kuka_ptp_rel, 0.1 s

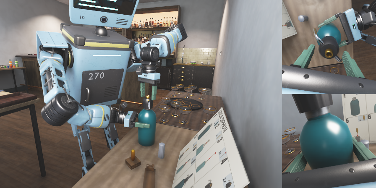R joints 79 13 -122 109 -47 -73 111, 383 98 125, 75 66 -7, 66 -75 -1, 94. L joints 140 26 -118 121 -73 66 -4, 378 93 266, -1 0 -100, -100 -3 1, 67. Torso joints 456. Base. Camera 917 -438 480, -72 64 -26, 66 75 2

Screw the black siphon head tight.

R: PTP_REL {A1 -0.05, A2 -0.01, A3 -0.02, A4 -0.06, A5 -0.03, A6 0.01, A7 0.04}
R: GRIP(84.0)
L: PTP_REL {A1 1.35, A2 -0.75, A3 -1.62, A4 0.01, A5 1.00, A6 -1.68, A7 11.20}
